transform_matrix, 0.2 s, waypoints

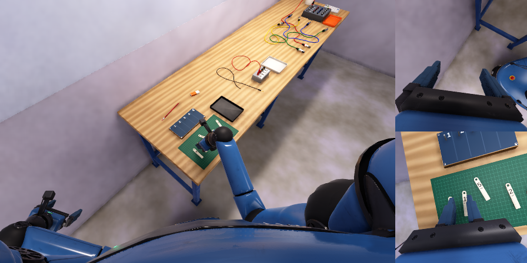R 508 -109 43, 39 29 -88, 56 -82 -2, 28. L 308 472 74, 48 7 -88, -44 -84 -31, 94. Base. Head -11 57. Camera 99 -13 806, 53 -10 -84, -19 -98 0
right matrix: 0.730 0.565 0.385 0.508 0.488 -0.825 0.285 -0.109 0.479 -0.020 -0.878 0.043; gripper: 0.028
left matrix: 0.762 -0.440 0.476 0.308 -0.531 -0.844 0.070 0.472 0.371 -0.307 -0.876 0.074; gripper: 0.094
base: 0.000 0.000 0.000
head: -0.189 0.996

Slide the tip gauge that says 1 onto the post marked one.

right matrix: 0.752 0.526 0.398 0.508 0.463 -0.851 0.250 -0.115 0.470 -0.004 -0.883 0.041
left matrix: 0.762 -0.440 0.476 0.308 -0.531 -0.844 0.071 0.472 0.371 -0.307 -0.876 0.074
